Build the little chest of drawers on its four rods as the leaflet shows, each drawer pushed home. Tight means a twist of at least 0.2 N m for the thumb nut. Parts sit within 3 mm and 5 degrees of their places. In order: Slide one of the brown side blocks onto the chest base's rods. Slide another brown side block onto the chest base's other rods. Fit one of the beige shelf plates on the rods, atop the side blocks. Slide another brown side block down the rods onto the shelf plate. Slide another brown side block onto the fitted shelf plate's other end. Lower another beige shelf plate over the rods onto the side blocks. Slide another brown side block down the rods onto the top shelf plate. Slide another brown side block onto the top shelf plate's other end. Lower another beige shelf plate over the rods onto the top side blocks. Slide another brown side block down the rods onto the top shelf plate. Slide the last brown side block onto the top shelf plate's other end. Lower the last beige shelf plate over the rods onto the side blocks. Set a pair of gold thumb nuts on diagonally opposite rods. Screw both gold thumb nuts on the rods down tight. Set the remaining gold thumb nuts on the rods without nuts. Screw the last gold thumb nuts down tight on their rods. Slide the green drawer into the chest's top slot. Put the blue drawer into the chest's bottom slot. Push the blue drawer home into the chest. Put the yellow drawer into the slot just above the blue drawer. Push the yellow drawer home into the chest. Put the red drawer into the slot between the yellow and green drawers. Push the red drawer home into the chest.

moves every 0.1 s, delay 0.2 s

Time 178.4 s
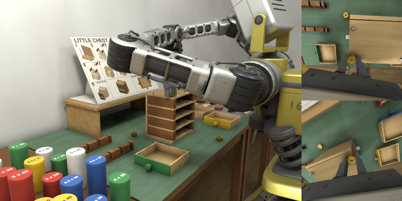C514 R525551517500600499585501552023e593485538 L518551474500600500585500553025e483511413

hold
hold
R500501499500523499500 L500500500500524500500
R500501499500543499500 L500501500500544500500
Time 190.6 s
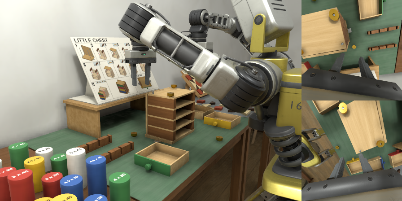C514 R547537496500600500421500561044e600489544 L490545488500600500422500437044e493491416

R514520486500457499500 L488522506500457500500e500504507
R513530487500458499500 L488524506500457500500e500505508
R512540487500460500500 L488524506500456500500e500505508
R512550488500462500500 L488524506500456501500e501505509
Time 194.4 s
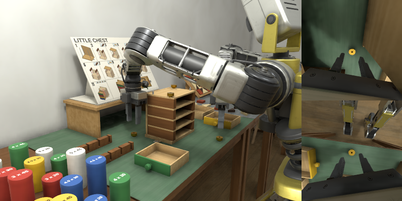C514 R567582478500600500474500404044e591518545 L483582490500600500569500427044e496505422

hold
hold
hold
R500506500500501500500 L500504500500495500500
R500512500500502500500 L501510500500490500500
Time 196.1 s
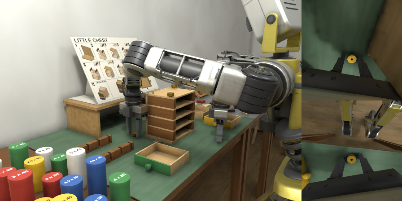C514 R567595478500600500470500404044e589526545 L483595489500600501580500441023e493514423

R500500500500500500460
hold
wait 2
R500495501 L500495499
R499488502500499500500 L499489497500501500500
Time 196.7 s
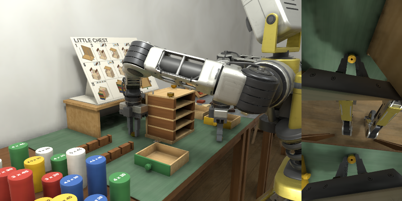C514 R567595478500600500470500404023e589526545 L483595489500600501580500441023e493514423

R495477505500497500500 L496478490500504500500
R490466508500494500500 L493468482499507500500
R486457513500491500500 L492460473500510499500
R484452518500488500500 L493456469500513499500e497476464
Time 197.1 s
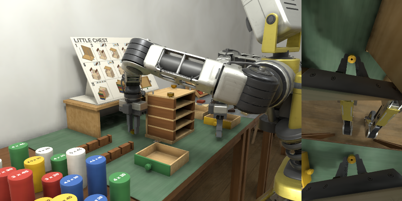C514 R565588479500600500474500404023e592520546 L482588486500600500578501437023e492509417

R483450520500487500500 L499452473499515500500e502475469
R483449520500487500500 L508450481499517500500e505477477
R482450520500486500500 L517450494499517500500e508479489
R481451521501486500500 L525452506499516500500e511480502
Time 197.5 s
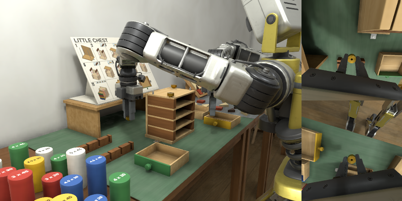C514 R557564488500600499494499400023e599510547 L481565474500600501561501420023e493499403

R478456524501484500500 L532457517499515500500e513481514
R476464526500483500500 L535463523500513499500e514484521
R476479525500483500500 L533475523500511499500e513489522
R480493522501485500500 L527486520500508500500e511493520
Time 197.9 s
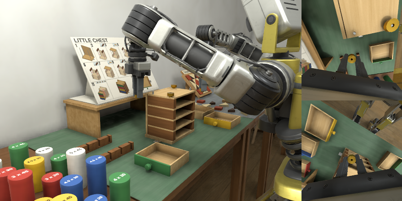C514 R549546497500600500515500401023e599505546 L492548478500600500543500410023e498491408

R487502514501491500500 L517496513500505500500e507497513
R494505506501496501500 L508502506
R498504502
R499502500500500500500 L501501501
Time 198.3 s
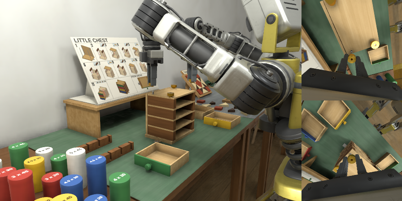C514 R542543504500600500532500405023e598507545 L502543486500600500533500406023e501489414

L500500500500501500500
R500500500 L500500500
hold
hold
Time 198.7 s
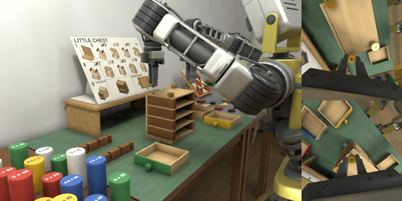C514 R541544504500600500533500405023e598507545 L502544486500600500533500405023e501489414

R500501500 L500501500
R500502500 L500502500
R500504500 L500504500
R500505500 L500505500501499500500
R500504500 L500505500
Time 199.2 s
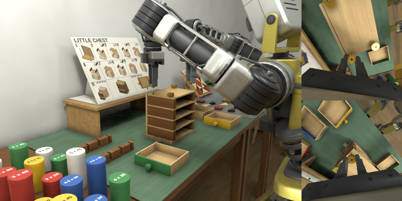C514 R541544505500600500533500405023e598507546 L502544486500600500533500405023e501489414

R500503500 L500503500
R501503500 L500503500
R501504500 L500504500
R500506500 L500506500
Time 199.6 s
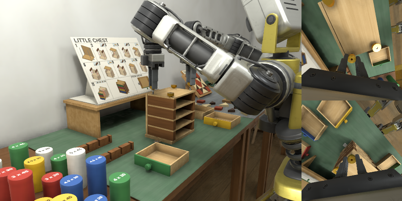C514 R541546505500600500533500405023e598508546 L502546486500600501533501406023e500490414

R500507500 L500507500
R500506500 L500506500
R500504500500503500500 L500505500500504500500
R500503500500523500500 L500503500500524500500
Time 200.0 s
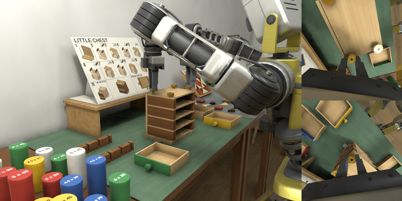C514 R541549505500600500533500405023e598510546 L502549486500600501533500406023e500491414

R500501500500545500500e504492499 L500501500500545500500e495507501
R500500500500555500500 L500501500500555500500
R500500500499556500500 L500501500500557500500
R500500500500556500500e505489498 L500501500500556500500e495510501
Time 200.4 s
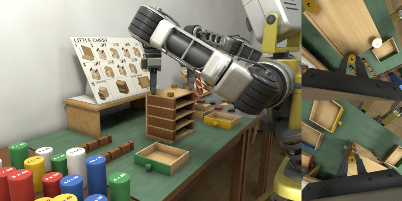C514 R541550505500600500488500401023e599507546 L502550486500600500488500401023e498494414

R500500500500556500500 L500501500500556500500
R500500500500556500500 L500501500500557500500
R501500500500556500500e504489497 L500501500500557501500e497508501
R501501500500556500500 L500501500500557501500
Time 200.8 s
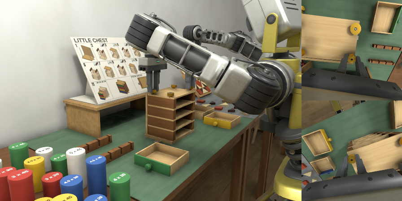C514 R541550504500600500417500444023e600503545 L502550486500600500417500444023e495499414

R501501500500556500500 L500501500500557500500
R501501501500556500500e504488496 L500501500499556500500e497508502
R501501501500557500500 L500501500500556501500
R501501500500557500500 L500501500500556500500e498506502
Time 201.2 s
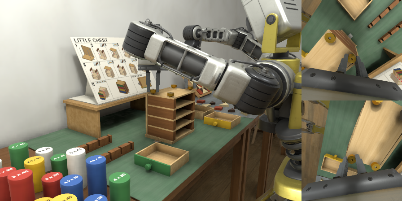C514 R541550504500600500403500526023e602498543 L502550486500600500404500526023e494503415

R501501500500556500500 L500501500499556500500
R501501500500556500500e504487494 L500501500500556501500
R501501500500556500500 L501501500500556500500
R501501500500556500500 L501501500500557500500e499505503
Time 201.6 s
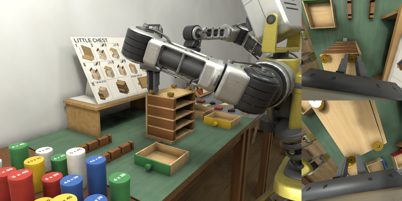C514 R541550504499600500467500594023e603493541 L502550486500600501466499594023e493506415

R501501500500556499500e504486492 L501501500500557501500
R501501500500556499500 L501501500500556501500
R501501500500556500500 L501501500500556500500
R501501500499556500500e503485489 L501501500499557500500
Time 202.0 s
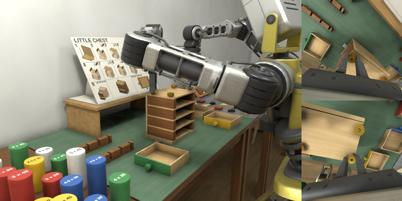C514 R541550505500600500540500592023e605487538 L502550486499600501540500592023e492509416

R501501500499552500500 L501501500499553500500
R501501500500533500500 L501501500500533500500
R501501500500508500512 L501501500500507500512e500499499
R501501500500478500500 L500501500500478500500
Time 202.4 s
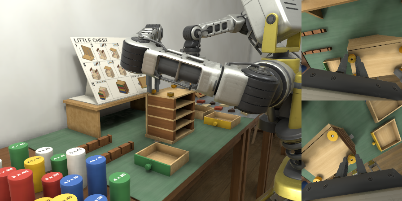C514 R541550505499600500594500534023e606481534 L502550486500600501594500534023e491512417

R500500500500454500500 L500501500500455500500
R499499500500445500500 L500500500500445500500e502492499
R499500500500444500500e497512509 L500500500500444500500
R500500500500444500500 L500499500500444500500
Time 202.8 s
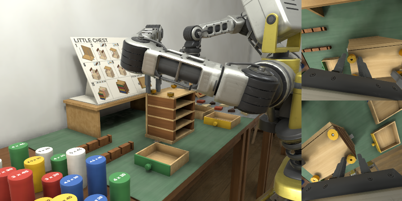C514 R541550505500600500570500572035e605486537 L502550486500600501570500571035e492510416

R500500500500444500500 L500500500500443500500
R500500501500444500500 L500500501500443500500e502494498
R500500500500444500500 L500500501500444500500
R500500499500444501500e498510505 L500500500500444500500e503491498
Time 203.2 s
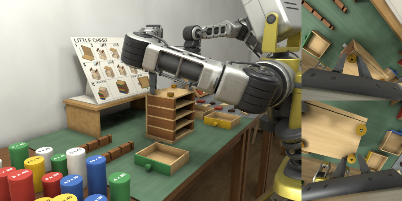C514 R541550505500600500492500600035e604492541 L502550486499600500491500600035e493507416

R500500500500444501500 L500500500500444500500
R501500500500443500500 L500499499500444500500
R500501500500444500500 L500500500500444500500e503492498
R499501500500444500500 L500500500501444500500
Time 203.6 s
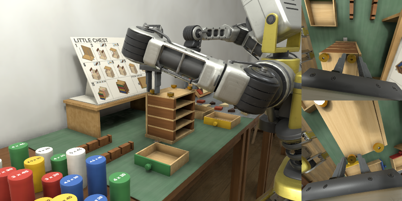C514 R541550505499600500419500559035e602498543 L502550486499600500419500559035e494504415

R500500500501444500500e497508503 L500500500501444500500
R500500500500444500500 L500500500500444500500
R500500500500444500500 L500500500500444500500e505489499
R500500500500444500500 L500500500500443500500
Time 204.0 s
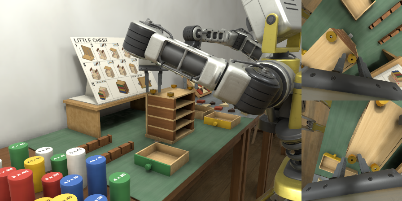C514 R541550505500600500402500478035e601502545 L502550486500600500402500478035e495500415

R500500500500444500500e497508502 L500500500500443500500
R500500500500443500500 L500500500501444499500
R500500500500443500500 L500500500501444500500e505489498
R500500500500444500500 L500500500500444500500
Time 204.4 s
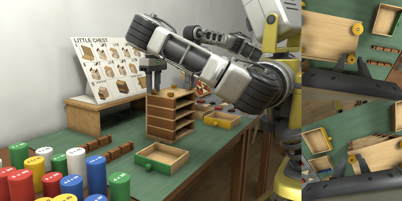C514 R541550505500600499453499412035e599507546 L502550486500600500453500412035e497496414

R500500500501448500500 L501499500500448500500
R500501500500468500500 L500500500500468500500e505493499
R500501500500489500500 L500500500500489500500
R500500500 L500500500
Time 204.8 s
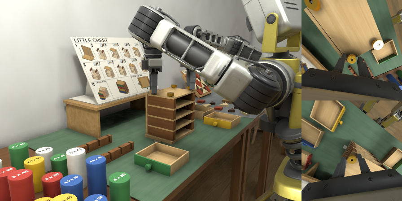C514 R541550505500600500529500404035e598511547 L503550486500600500529500404035e499492414

hold
hold
hold
R500500500500500500465 L500500500500500500465
hold
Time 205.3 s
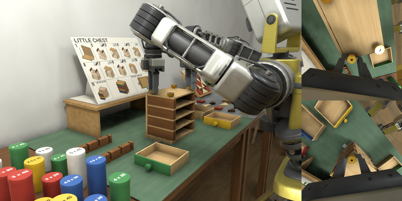C514 R541550505500600500533500406035e598511547 L503550486500600500533500406035e500491414

hold
hold
hold
hold
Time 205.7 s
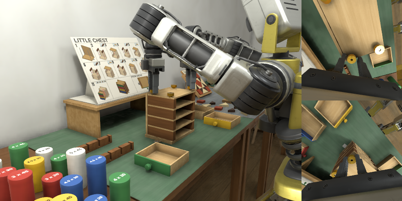C514 R541550505500600500533500406023e598511547 L503550486500600500533500406035e500491414

hold
hold
R500500500500504500500e502496500 L500500500500504500500
R500500500500524500500e503492499 L500500500500524500500
R500500500500545500500 L500500500500545500500
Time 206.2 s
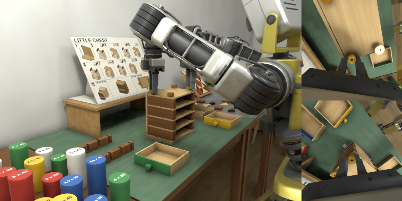C514 R541550505500600500532500405023e598510547 L503550486500600500532500405023e499491414

R500500500500554500500 L500500500500554500500
R500500500500556500500 L500500500500556500500e495510501
R500500500500556500500e504489498 L500500500500556500500
R500500500500556500500 L500500500500556500500
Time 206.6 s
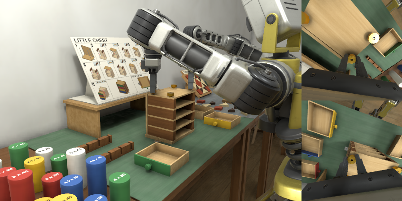C514 R541550504500600500467500406023e599507546 L503550486500600500467500406023e497496414

R500500501500556500500 L500500501499556500500
R500500501500556500500e504489497 L500500501499556500500e498508502
R500500501500557500500 L500500501500557500500
R500500501500557500500 L500500501500557500500
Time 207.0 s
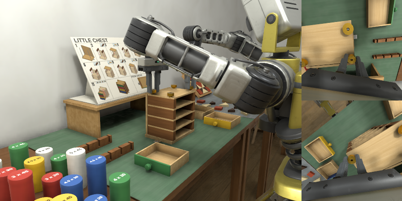C514 R541550504500600500407500463023e601502545 L502550486500600500407500463023e495500415

R501500501500556500500e504488496 L500500501500556500500e497507501
R501500501500556500500 L501500501500556500500
R501500501500556500500 L501500501500556500500
R501500501500556500500e504487494 L501500501500556500500e498507501
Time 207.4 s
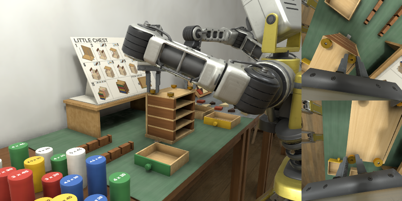C514 R541550504500600500411500546023e602497543 L502550486500600500411500546023e493504415

R501500501500557500500 L501500501500556500500
R501500501500557500500 L501500501500557500500
R501500500500556500500e504486493 L501500501500557500500e499505501
R501500500500556500500 L501500500500556500500
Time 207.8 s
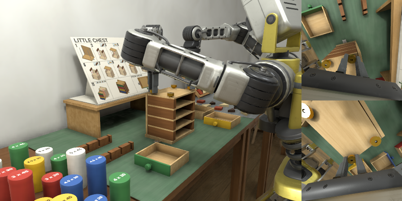C514 R541550504500600500477500597023e604492541 L502550486500600500476500597023e492508416

R501500500500556500500 L501500500500556500500
R501500500500556500500e504485490 L501500500500557501500e499505501
R501500500500556500500 L501500500500557501500
R501500500500552500500 L501500500500552500500
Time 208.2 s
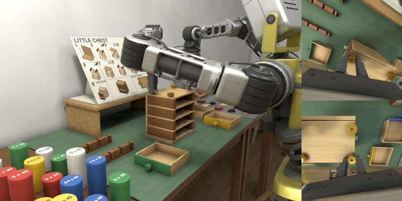C514 R541550505500600500558500581023e605486537 L502550486500600500558500581023e492510416

R501500500500532500500 L501500500500532500500
R501500500500507500512 L501500500500508500512
R501500500500478500500 L501500500500478500500e501494499
R500500500499455500500 L500500500500455500500
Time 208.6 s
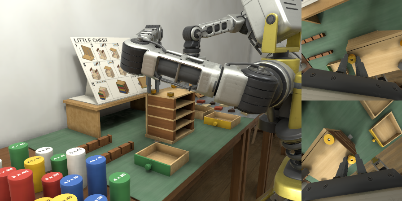C514 R541550505500600500594500534029e606482534 L502550486500600501594500534026e491512417

R500501500500446500500e498513510 L499500500500445500500
R500500500500444500500 L499501500500444500500
R500499499500444500500 L500500499500444500500e502492498
R499500500500444500500 L500500500500444500500
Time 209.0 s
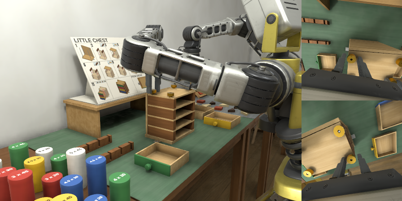C514 R541550505500600500553500585035e605488538 L502550486499600501553500585035e492509416

R500500500500444500500e498512507 L500500500500443500500
R500500500500444500500 L500500500500443500500
R500500500500444500500 L500500500500444500500e502493498
R500501500500444500500 L500500500501444500500
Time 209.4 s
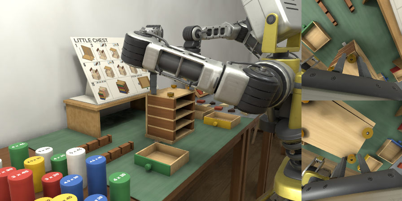C514 R541550505500600500461500592035e603494542 L502550486499600500460500592035e493506416

R500500500500443500500e498511505 L500500500500444500500e503491498
R500500500500443500500 L500500500500444499500
R500500500500444500500 L501499500500444500500
R500501500500444500500e497510504 L500500500500444500500e504490498
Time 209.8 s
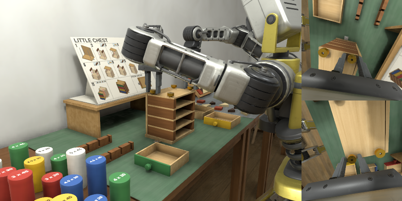C514 R541550505500600500405500530035e602499544 L502550486500600500405500531035e494503415

R500500500500444500500 L500500500501444500500
R500500500500444500500 L500500500500444500500
R500500500500444500500e497509502 L500500500500444500500e504491499
R500500500500444500500 L500500500500443500500
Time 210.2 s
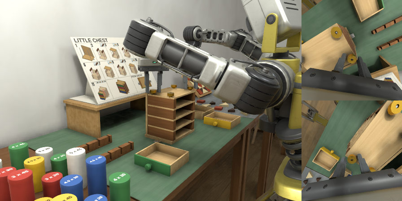C514 R541550504500600500410500457035e600504546 L502550486500600500409500458035e495499415

R500500499500444500500 L500499500501443500500e505489498
R500501500500444500500 L500500500501444500500
R500500500500444500500 L500500500500444500500e506489499
R500500500501448500500 L500500500500448500500
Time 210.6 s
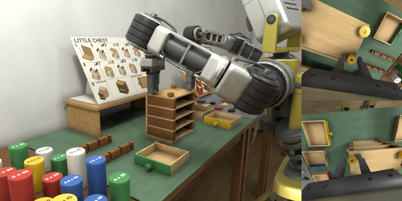C514 R541550504500600500473499404035e599509547 L502550486500600500473500404035e497495414

R500500500501467500500 L500500500500468500500
R500500500 L500500500500489499500
hold
hold
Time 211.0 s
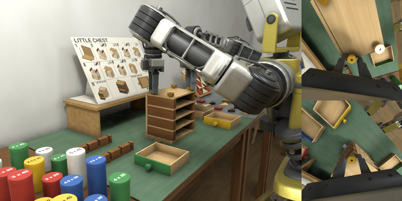C514 R541550505500600500533500406035e598511547 L502550486500600500533500406035e499492414

R500500500500500500465 L500500500500500500465
hold
hold
hold
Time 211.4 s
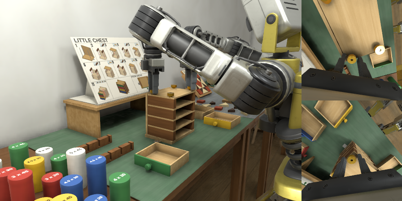C514 R541550505500600500533500406023e598511547 L503550486500600500533500406023e499492414

R500500500500504500500e502497500 L500500500500504501500
R500500500500524500500e503493499 L500500500500524500500e498503499
R500500500500545500500 L500500500500545500500
R500500500499554500500 L500500500500554500500e495509500
